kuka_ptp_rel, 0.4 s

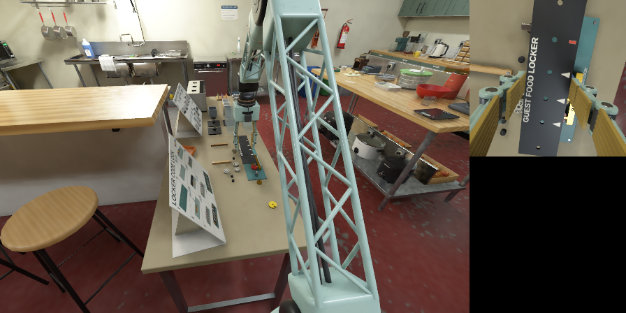R joints 24 41 91 0 48 -2, 795 -342 105, -1 0 -100, -38 -92 0, 71. Torso joints 34. Base. Head -31 36. Camera 55 165 680, 69 -41 -59, -51 -86 0

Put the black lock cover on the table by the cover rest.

PTP_REL {A1 -5.15, A2 4.18, A3 -8.96, A4 -0.02, A5 4.79, A6 5.18}
GRIP(60.9)
